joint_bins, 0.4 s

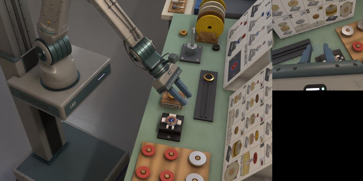R joints 12 16 18 127 32 -12 148, 605 36 998, 75 2 -67, 3 -100 0, 32. Torso joints 490. Camera 904 -754 1823, -39 62 -69, 86 51 -2

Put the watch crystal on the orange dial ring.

146 135 133 146 98 104 158 72 127
